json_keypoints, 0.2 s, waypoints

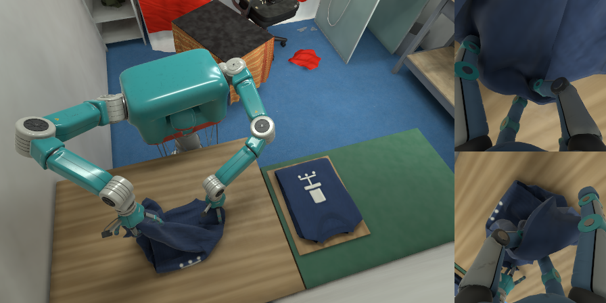R 517 -301 246, 23 -5 -97, -95 20 -24, 2, tips 0 -8 122, 77 0 122, 0 7 126, -75 0 122. L 474 -8 15, 1 1 -100, -17 -98 -1, 0, tips 0 7 121, 76 0 121, 0 -5 125, -81 0 120. Base. Camera 834 -116 1132, -46 20 -86, 41 91 0
{"right": {"points": [488.9, -295.8, 362.8, 527.2, -303.5, 248.8, 506.8, -299.1, 243.7], "thumb": [0.0, -7.8, 122.0], "index": [76.6, 0.0, 121.8], "middle": [0.0, 7.2, 125.5], "ring": [-75.2, 0.0, 121.6]}, "left": {"points": [473.7, -9.4, 135.4, 472.7, -18.3, 15.4, 476.2, 1.4, 15.5], "thumb": [0.0, 7.3, 121.5], "index": [76.3, 0.0, 121.1], "middle": [0.0, -5.4, 124.9], "ring": [-81.5, 0.0, 119.7]}, "base": [0.0, 0.0, 0.000]}

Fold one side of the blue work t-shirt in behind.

{"right": {"points": [489.3, -295.7, 362.6, 526.9, -303.3, 248.5, 507.9, -299.3, 243.7], "thumb": [0.0, 21.7, 97.2], "index": [75.9, 0.0, 122.2], "middle": [0.0, -36.4, 74.7], "ring": [-75.1, 0.0, 121.7]}, "left": {"points": [473.8, -9.0, 132.9, 472.5, -17.8, 12.8, 476.0, 1.9, 13.0], "thumb": [0.0, -21.4, 96.8], "index": [76.0, 0.0, 121.5], "middle": [0.0, 36.5, 74.5], "ring": [-83.5, 0.0, 118.7]}, "base": [0.1, 0.0, 0.000]}
